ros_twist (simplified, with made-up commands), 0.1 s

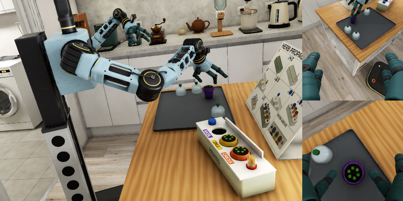R 640 -70 964, 43 32 -84, 61 -79 0, 112, tips 19 -80 124, 19 79 125, -19 39 131, -19 -39 131. L 406 322 1139, 36 -66 -66, -86 -51 3, 112, tips 19 66 131, 19 -66 131, -19 -66 131, -19 66 131. Camera 160 -1163 1385, 15 91 -39, 96 -22 -15

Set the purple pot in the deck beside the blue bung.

right_twist: {linear: {x: 0.003, y: -0.005, z: -0.026}, angular: {x: 0.00, y: 0.00, z: 0.00}}
right_gripper: {position: 0.112}
right_thumb: {thumb_x: 0.000, thumb_y: 0.000, thumb_z: 0.000}
right_index: {index_x: 0.000, index_y: 0.000, index_z: 0.000}
right_middle: {middle_x: 0.000, middle_y: 0.000, middle_z: 0.000}
right_ring: {ring_x: 0.000, ring_y: 0.000, ring_z: 0.000}
left_twist: {linear: {x: 0.000, y: 0.000, z: 0.000}, angular: {x: 0.00, y: 0.00, z: 0.00}}
left_gripper: {position: 0.112}
left_thumb: {thumb_x: 0.000, thumb_y: 0.000, thumb_z: 0.000}
left_index: {index_x: 0.000, index_y: 0.000, index_z: 0.000}
left_middle: {middle_x: 0.000, middle_y: 0.000, middle_z: 0.000}
left_ring: {ring_x: 0.000, ring_y: 0.000, ring_z: 0.000}
